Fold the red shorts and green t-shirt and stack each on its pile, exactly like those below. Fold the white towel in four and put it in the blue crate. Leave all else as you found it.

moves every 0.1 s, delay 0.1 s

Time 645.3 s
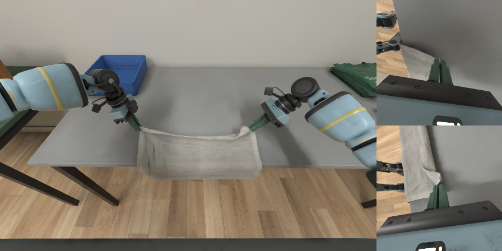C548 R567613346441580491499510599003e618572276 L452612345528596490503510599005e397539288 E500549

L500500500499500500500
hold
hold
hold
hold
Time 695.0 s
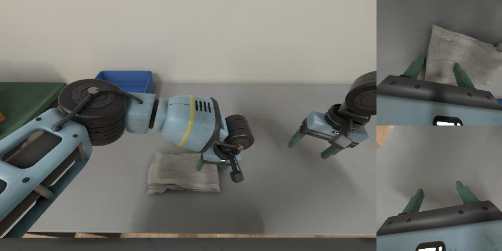C548 R595596310500600500409500541080e645537250 L523624307479598500402479499073e462544298 E500549

L500502500500500500494
L499501500
L497501500500500501490
L497501500
L497500500500500501495
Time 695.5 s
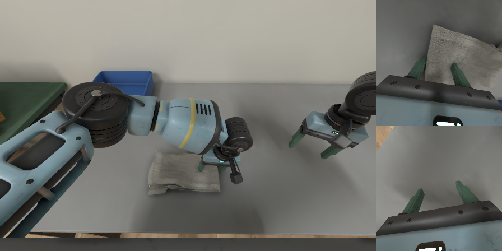C548 R595596310500600500409500541080e645537250 L522625307478598500402478499061e462545298 E500549

L496501500500500502500
L497501500500500502493
L497501500
L497501500500500501495
L496501500500500502500
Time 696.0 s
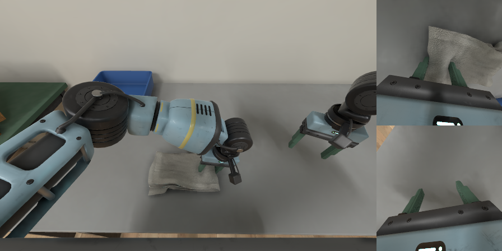C548 R595596310500600500409500541080e645537250 L521626307476597500403476499049e462545298 E500549

L497501500500500503494
L497501500500500504500
L497501500500500505494
L496501500500500506500
L496501500500500506494
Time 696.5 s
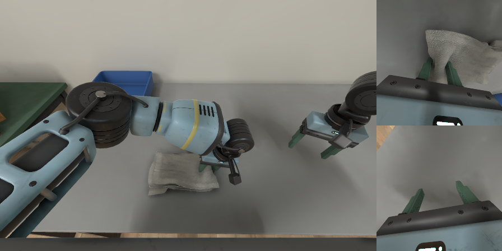C548 R595596310500600500409500541080e645537250 L519626307470595500405470499034e465545297 E500549

L496501500500500505500
L496501500500500503493
L496501500
L497500500500500501490
L498500500500500500490
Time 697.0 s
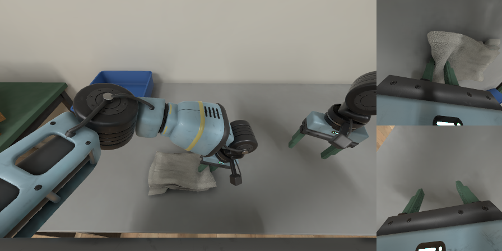C548 R595596310500600500409500541080e645537250 L517625307463593500407463499023e467545296 E500549

L498501501500500500492
L499501501500500500492
L500501500499500500493
L500501500500500500493
L500501500500501500493
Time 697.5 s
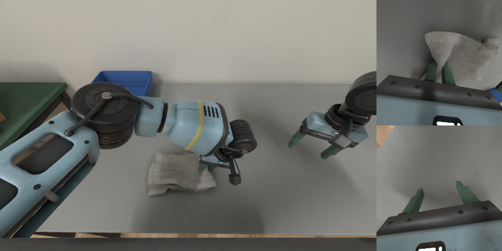C548 R595596310500600500409500541080e645537250 L516625307462593499407462498013e467545297 E500549

hold
hold
hold
L499496500500500498500
L498490500500500497500
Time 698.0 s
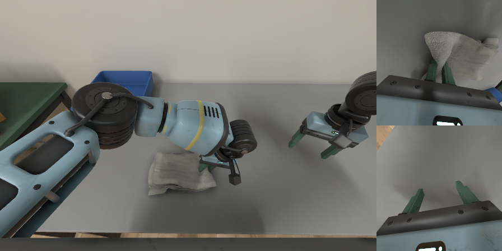C548 R595596310500600500409500541080e645537250 L516625307462593500407462499013e467545296 E500549

L497486500500500497500
L496484500500500497500
L496483500500500496500
L495481500500500496500
L494480500499500496500
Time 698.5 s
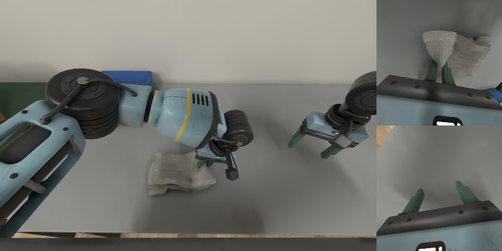C548 R595596310500600500409500541080e645537250 L514615307469595500405469499012e458538299 E500549

L493480500499500496500
L492481500500500495500
L492480500500500495500
L491481500500500495500
L490482500500500495500
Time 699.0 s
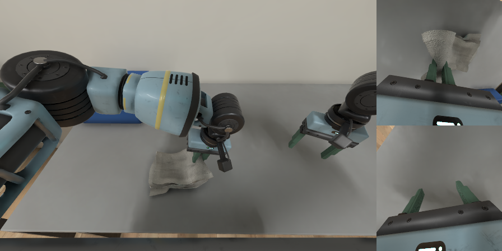C548 R595596310500600500409500541080e645537250 L510605307477597500403477499012e450533300 E500549

L489483500500500495500
L490483500500500495500
L490485500500500495500
L490487500500500496500
L491489500499500496500
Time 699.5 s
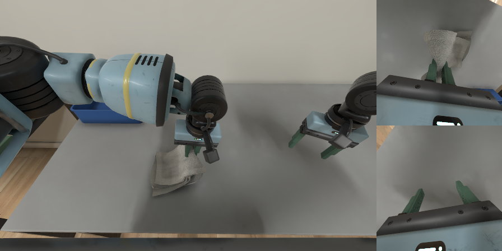C548 R595596310500600500409500541080e645537250 L504596307486599500401486499012e438528300 E500549

L493491500499500497500
L496495500500500498500e492493498
Le499495499
hold
hold
